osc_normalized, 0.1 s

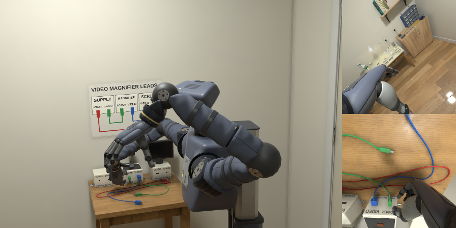R 359 -651 60, -37 -88 -30, 26 21 -94, 11, tips 15 28 124, 15 66 125, 7 43 74, -10 40 66, -22 39 60. L 337 402 489, 0 0 -100, -100 0 0, 96, tips 15 12 123, 21 -106 124, 4 -106 125, -13 -107 122, -28 -104 102. Base. Camera 348 1544 880, -11 -97 -21, -99 12 -3

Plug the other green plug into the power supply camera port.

[-0.017, 0.020, 0.027, 0.075, -0.056, 0.066, 0.76, 0.000, 0.000, 0.000, 0.000, 0.000, 0.000, 0.000, 0.000, 0.000, 0.000, 0.000, 0.000, 0.000, 0.000, 0.000, 0.000, 0.000, 0.000, 0.000, 0.000, 0.000, -1.00, 0.000, 0.000, 0.000, 0.000, 0.000, 0.000, 0.000, 0.000, 0.000, 0.000, 0.000, 0.000, 0.000, 0.000, 0.000, 0.000, 0.000, 0.000]
